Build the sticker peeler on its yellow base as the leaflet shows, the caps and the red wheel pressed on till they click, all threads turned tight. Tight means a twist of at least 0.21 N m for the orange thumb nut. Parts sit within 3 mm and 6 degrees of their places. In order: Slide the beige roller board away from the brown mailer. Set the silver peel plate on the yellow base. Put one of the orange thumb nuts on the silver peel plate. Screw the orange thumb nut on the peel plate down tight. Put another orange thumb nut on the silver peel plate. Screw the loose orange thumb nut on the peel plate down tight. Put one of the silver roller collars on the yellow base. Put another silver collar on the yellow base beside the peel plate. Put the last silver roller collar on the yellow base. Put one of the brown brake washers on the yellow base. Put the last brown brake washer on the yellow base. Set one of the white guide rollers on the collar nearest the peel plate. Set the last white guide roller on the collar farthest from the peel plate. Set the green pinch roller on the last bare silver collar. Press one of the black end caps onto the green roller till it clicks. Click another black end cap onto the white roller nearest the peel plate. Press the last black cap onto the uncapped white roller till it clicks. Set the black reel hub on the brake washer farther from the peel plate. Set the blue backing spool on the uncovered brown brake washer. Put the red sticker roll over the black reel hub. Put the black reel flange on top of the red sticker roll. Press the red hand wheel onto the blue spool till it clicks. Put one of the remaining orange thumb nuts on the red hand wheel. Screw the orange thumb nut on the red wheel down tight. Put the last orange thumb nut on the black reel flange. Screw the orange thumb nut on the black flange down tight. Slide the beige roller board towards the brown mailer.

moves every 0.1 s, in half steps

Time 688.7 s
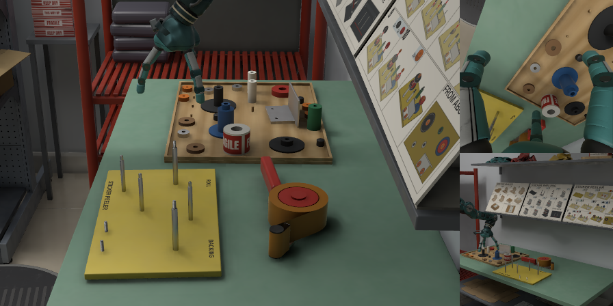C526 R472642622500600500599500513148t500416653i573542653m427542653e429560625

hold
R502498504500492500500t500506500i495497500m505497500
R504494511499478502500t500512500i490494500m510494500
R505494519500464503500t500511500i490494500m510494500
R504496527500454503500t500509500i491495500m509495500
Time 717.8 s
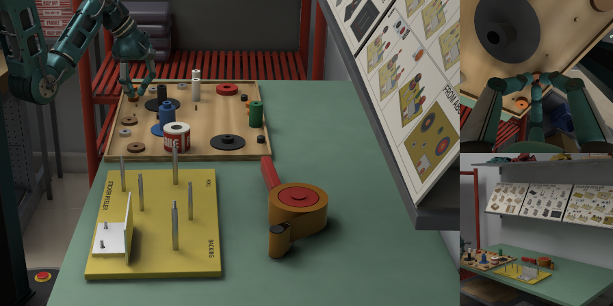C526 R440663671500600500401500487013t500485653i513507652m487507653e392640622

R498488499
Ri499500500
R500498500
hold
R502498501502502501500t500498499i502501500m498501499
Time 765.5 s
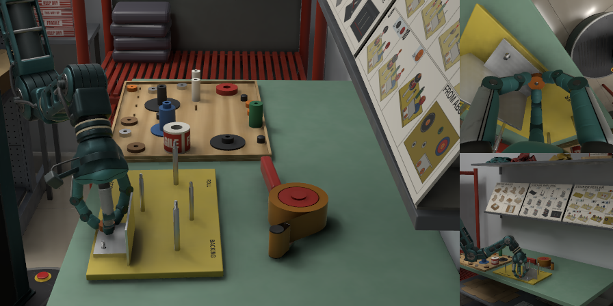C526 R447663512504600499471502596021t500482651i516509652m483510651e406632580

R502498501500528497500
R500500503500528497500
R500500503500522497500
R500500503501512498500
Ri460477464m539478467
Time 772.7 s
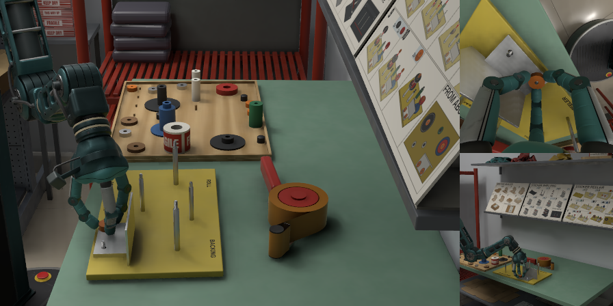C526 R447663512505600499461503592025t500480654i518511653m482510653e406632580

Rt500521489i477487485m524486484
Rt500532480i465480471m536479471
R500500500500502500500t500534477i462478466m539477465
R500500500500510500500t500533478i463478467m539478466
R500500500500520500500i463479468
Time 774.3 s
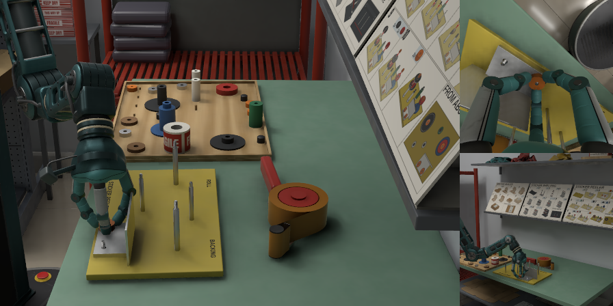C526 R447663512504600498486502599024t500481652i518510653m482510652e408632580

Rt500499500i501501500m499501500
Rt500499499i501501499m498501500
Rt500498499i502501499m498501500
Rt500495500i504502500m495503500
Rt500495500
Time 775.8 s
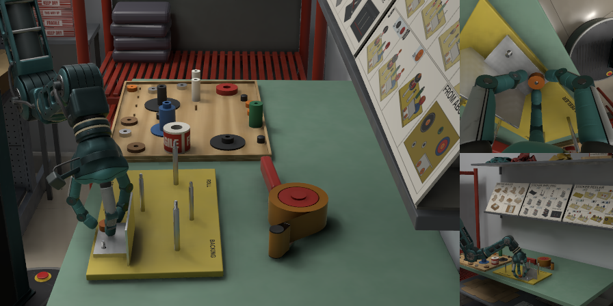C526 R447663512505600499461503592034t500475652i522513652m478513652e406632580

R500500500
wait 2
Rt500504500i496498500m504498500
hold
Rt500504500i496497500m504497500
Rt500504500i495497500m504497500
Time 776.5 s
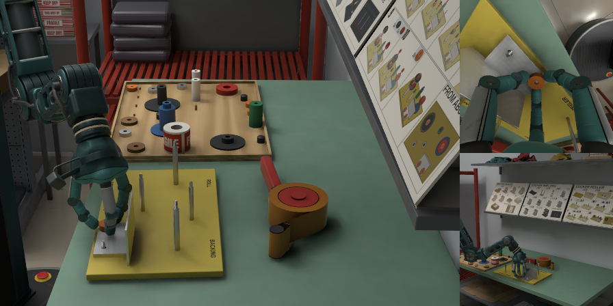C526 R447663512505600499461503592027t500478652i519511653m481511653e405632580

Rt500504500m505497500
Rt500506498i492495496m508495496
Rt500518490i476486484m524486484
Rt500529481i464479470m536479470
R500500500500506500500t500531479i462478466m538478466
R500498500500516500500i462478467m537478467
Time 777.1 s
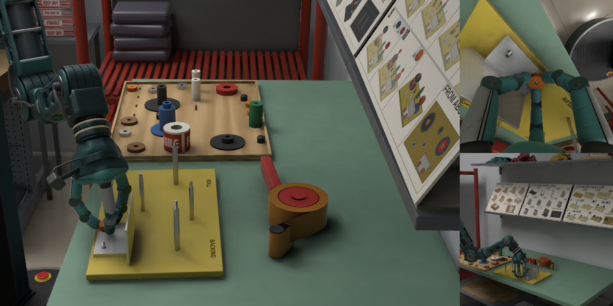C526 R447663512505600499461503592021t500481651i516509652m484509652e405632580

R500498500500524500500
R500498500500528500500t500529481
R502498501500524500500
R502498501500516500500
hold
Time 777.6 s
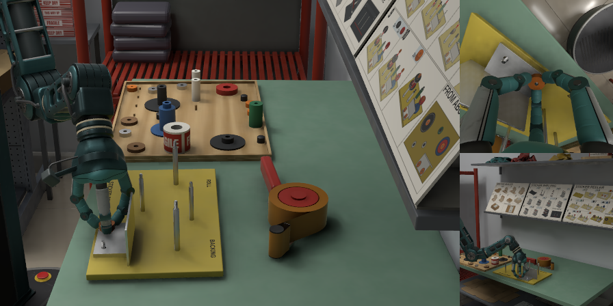C526 R447663512504600498478502598021t500482651i516509652m483510652e407632580

hold
Rt500522487i469483477m531482477
R502498501500504497500t500508496i488493494m512493494
Rt500499500i501500500m500500501
Rt500499500m499500500
Rt500499500i501501500m499501500
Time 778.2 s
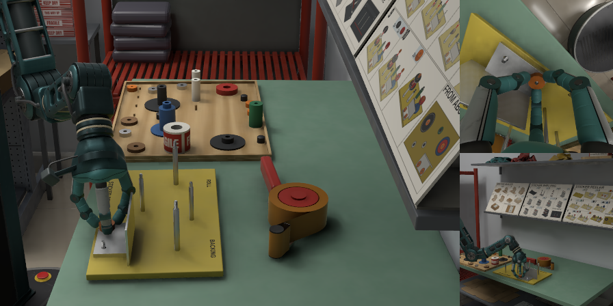C526 R447663512505600498480503598025t500480651i518510653m482511653e407632580

Rt500499499i501501499m498501499
Rt500497499i503502499m497502499
Rt500497500m497502500
Ri503502500
Rt500498501m498501500
R500496500t500498501
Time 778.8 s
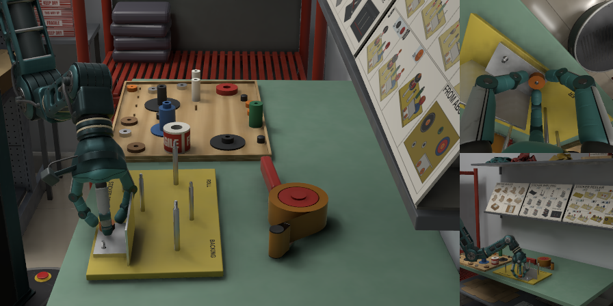C526 R448663512505600498481503598033t500476651i522513652m478513652e407632580

R500472500t500497501m499501500
R502444501
R507418503
R518408509502498501500
R548426526502496501500i501500501
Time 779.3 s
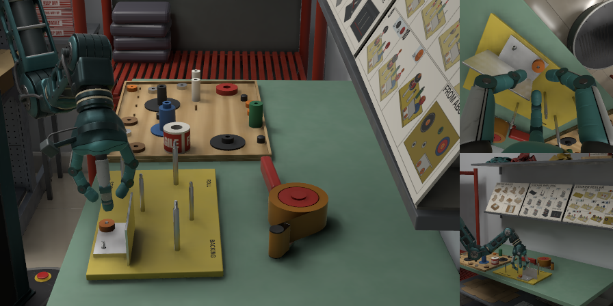C526 R449648513505600498480503598036t500474652i522513652m477513652e411628576

R578454543502494501500
R593476557502492501500
R595482561500492500500
R591488569499494502500
R589490572499494502500
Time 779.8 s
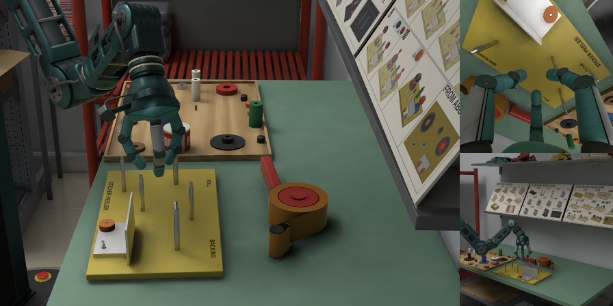C526 R469641525504600499475503597037t500474652i523513653m477513652e425624579

R585492576502492501500
R581494578502492501500
R577498583500494500500
R573498588500494500500
R568498591500492500500
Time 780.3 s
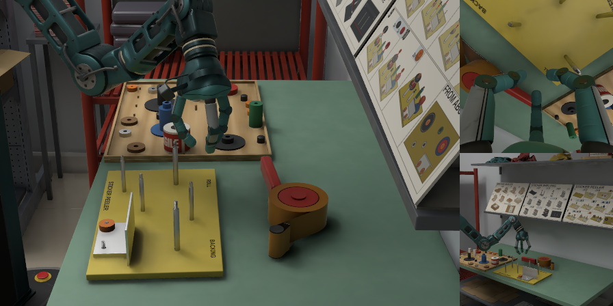C526 R492639547503600499469502595037t500474652i523513653m477513652e436620588

R564498593500492500500
R560500597502494501500
R556502599502494501500
R549502601500492500500
R545504603500492500500
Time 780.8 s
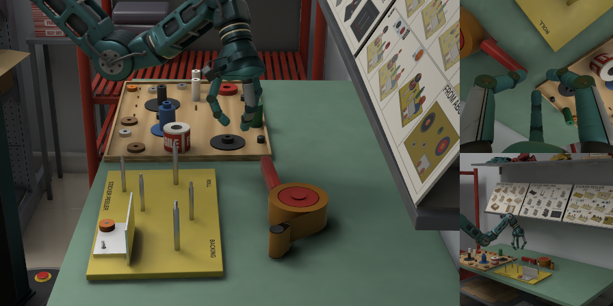C526 R506639569502600499463502593037t500474652i523513653m477513652e444617600

R540506607500494500500
R537506607502494501500
R531508608502494501500
R527506609503492500500
R520508612501492498500
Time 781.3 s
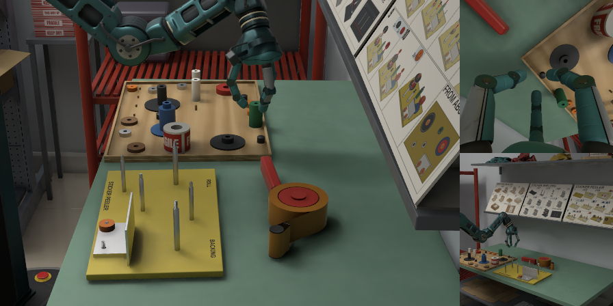C526 R516641597501600499458501591037t500474652i523513653m477513652e449613614

R515510612500494500500
R509512613500494500500
R506514613502494501500
R502518612502494501500
R498518611502494501500
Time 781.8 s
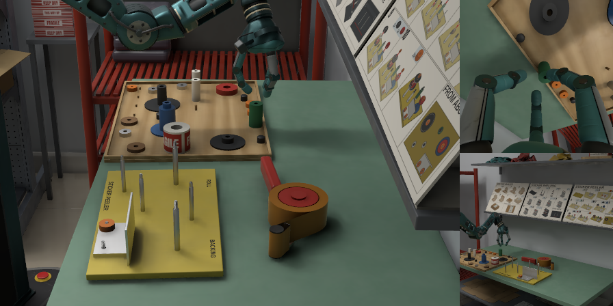C526 R519645629501600499452501588037t500474652i523513653m477513652e450609629

R492522609500494500500
R486526610500494500500
R483534604500494500500
R482542596502494501500
R485546570503496500500
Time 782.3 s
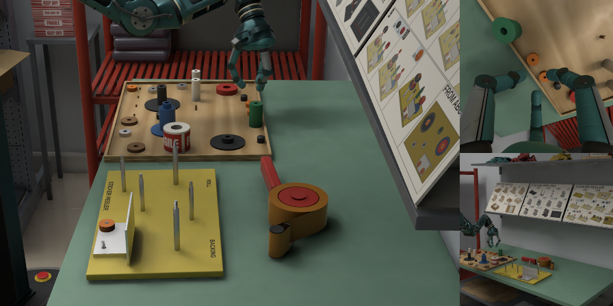C526 R516651654500600499448501585037t500474652i523513653m477513652e448606643

R490544544503496500500
R493530518
R499510504
hold
hold
hold
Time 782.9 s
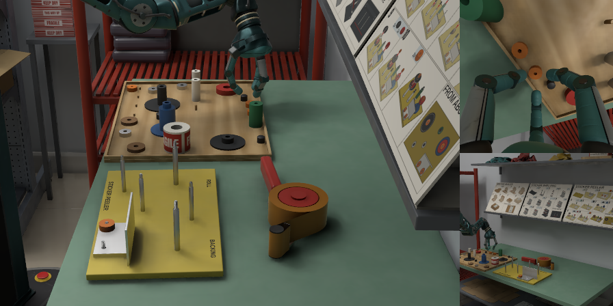C526 R514659662500600500446500584037t500474652i523513653m477513652e447605645

R500518500
R500534500
R500540500
R500534500
R500520500
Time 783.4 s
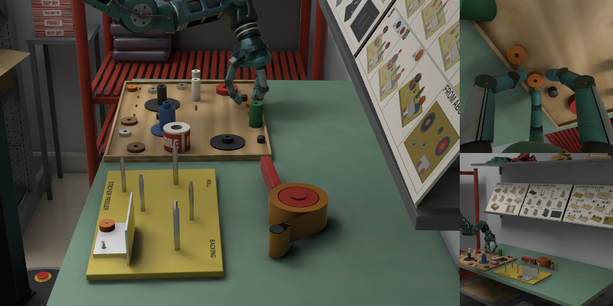C526 R514666662500600500446500584037t500474652i523513653m477513652e447605645

hold
hold
hold
Rt500502501i497498500m501499501
Rt500504501i495497500m503498501
Rt500504500i495497499m504498500
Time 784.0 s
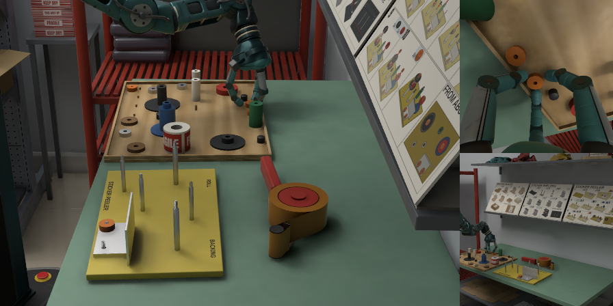C526 R514667662500600500446500584033t500475653i521512653m478513653e447605645

Rt500506500i495497500m505497500
Rt500506500i495497500m505497500
Rt500505500m505497500
Rt500502498i497498498m504498498
Rt500506497i493496496m508496496
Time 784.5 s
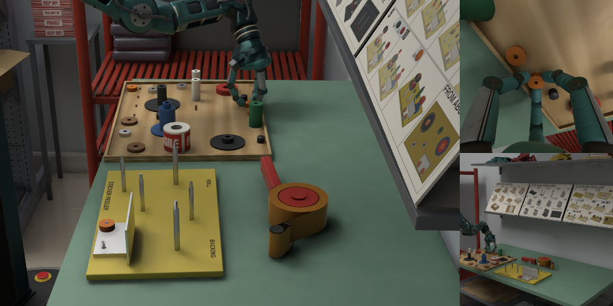C526 R514667662500600500446500584024t500480653i517510653m482511653e447605645

R500496500t500507496i491495494m510495494
R498472499i491495496
R496442502500496500500m508495496
R484414507500484500500
R467400515500472500500i492495496
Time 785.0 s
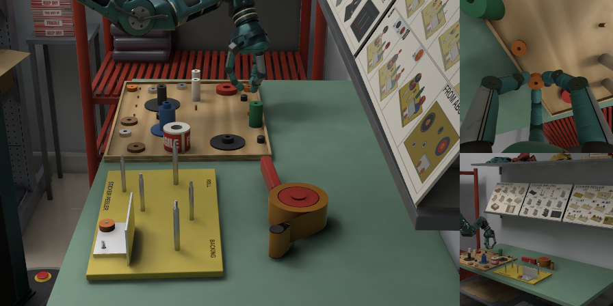C526 R513656662500600500443500582023t500480652i516509652m482510652e445607645

R451408519500458500500
R443424523499450502500
R438446522499444502500
R437460521499444502500
R436472518499444502500
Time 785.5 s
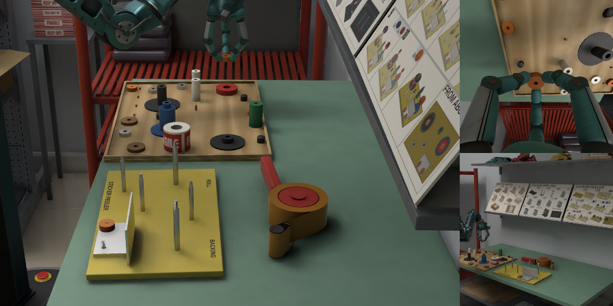C526 R497638668501600500411501546023t500480652i516509652m482510652e436616646

R438476517499444502500
R439484515500444500500
R439490512500444500500
R440496511500446503500
R444502509500448503500
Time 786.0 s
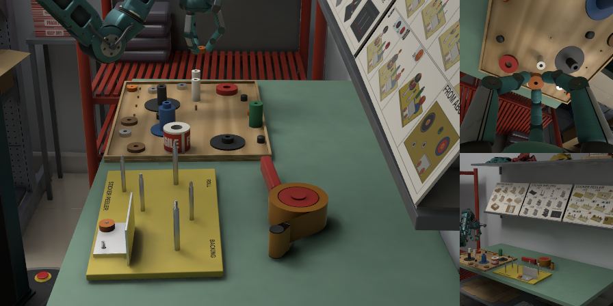C526 R483634672501600500400501503023t500480652i516509652m482510652e427623644

R454510506502456501500
R465516505500468500500
R480512502500484500500
hold
R500500500500500503500
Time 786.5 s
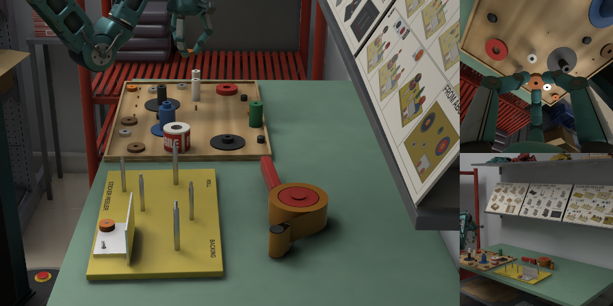C526 R475637673501600500402501479023t500480652i516509652m482510652e422627641

hold
hold
hold
R500488500e498490499
R500472500e498474499
R500456500e500460500
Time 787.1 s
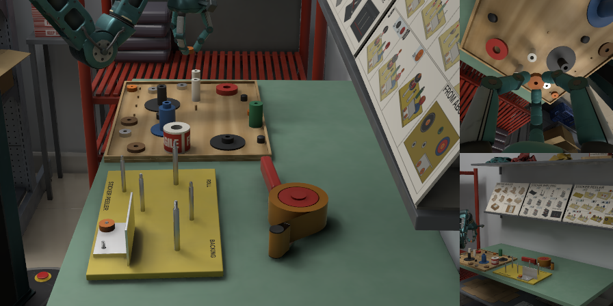C526 R475634673500600500402500479023t500480652i516509652m482510652e423624641

R500450500e502456501
R500452500e500456500
R500464500e495462496
R500482500
hold
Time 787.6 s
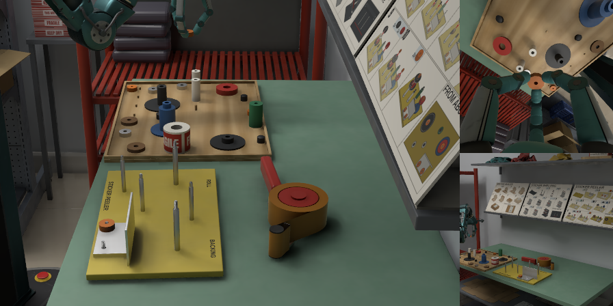C526 R475624673500600500402500479023t500480652i516509652m482510652e422614641

hold
hold
hold
hold
B497500493
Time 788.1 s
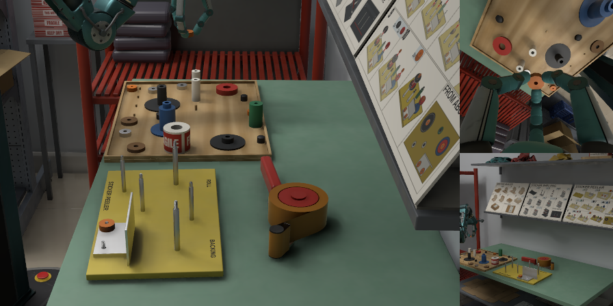C526 R475624673500600500402500479023t500480652i516509652m482510652e423615641

B490500480
R500500497 B482501464
B475501451
B470502441
R497498500 B466502433
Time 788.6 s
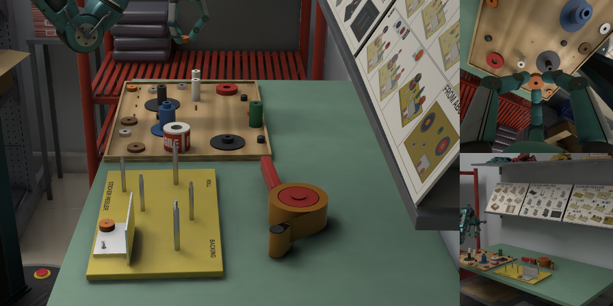C526 R473624661500600500400500493023t500480652i516509652m482510652e416615637

B464502427
B463502426
R500500500 B464502427
B467502432
B472502442
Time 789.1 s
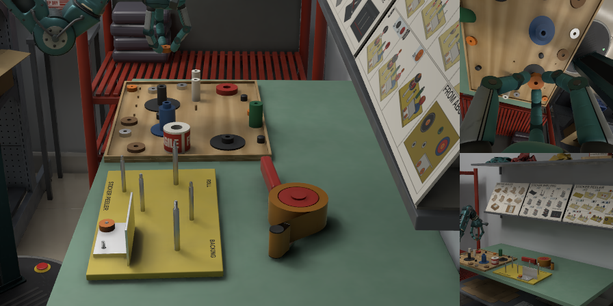C526 R463624640500600500402500521023t500480652i516509652m482510652e403615633

B477501454
B485501470
R503500503 B493500485
B501500491
B509500485
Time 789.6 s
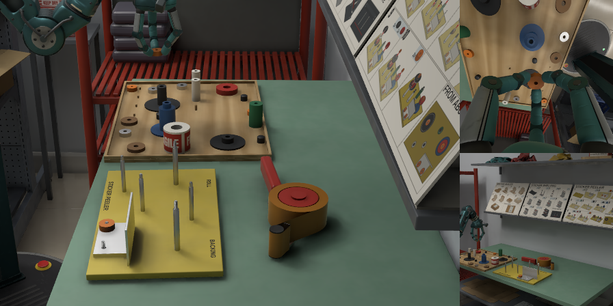C526 R459624635500600500404500528023t500480652i516509652m482510652e398615632

B517500472
B524499458
R502502494 B531499446
B537498437
R499500494 B541497429
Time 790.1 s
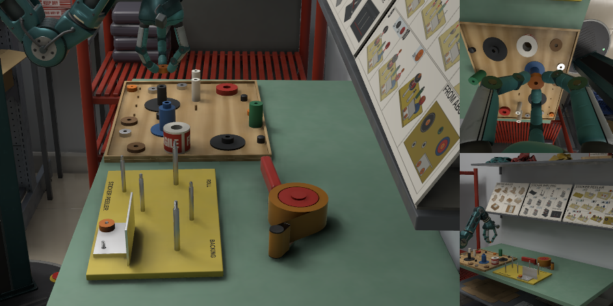C526 R465624607500600500409500542023t500480652i516509652m482510652e404615613

R499500494 B545497423
Ri492494496m507494497 B548496419
Ri492494496m507494497 B549496417
Ri492494496m508494497 B550496416
Rt500506498i492494496m508494496 B549496420
